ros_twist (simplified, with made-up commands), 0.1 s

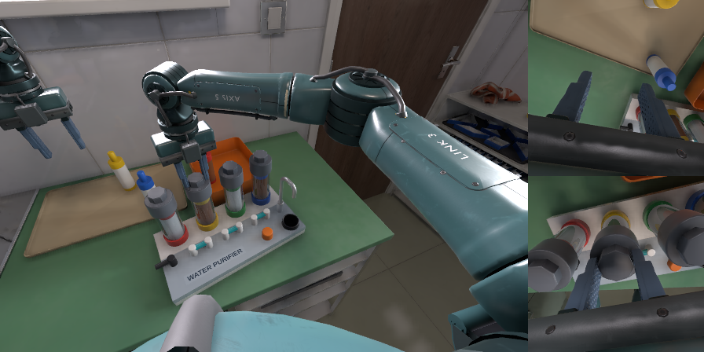R 509 40 1009, 0 0 -100, 31 -95 0, 37. L 624 316 1062, 0 -1 -100, 30 -95 1, 54. Base. Camera 110 -20 1360, 71 -18 -68, -25 -97 0

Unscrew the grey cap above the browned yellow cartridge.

right_twist: {linear: {x: 0.000, y: 0.000, z: 0.000}, angular: {x: 0.02, y: -0.02, z: 1.80}}
right_gripper: {position: 0.000}
left_twist: {linear: {x: 0.000, y: 0.000, z: 0.000}, angular: {x: 0.00, y: 0.00, z: 0.00}}
left_gripper: {position: 0.054}
cmd_vel: {linear: {x: 0.000, y: 0.000}, angular: {z: 0.00}}
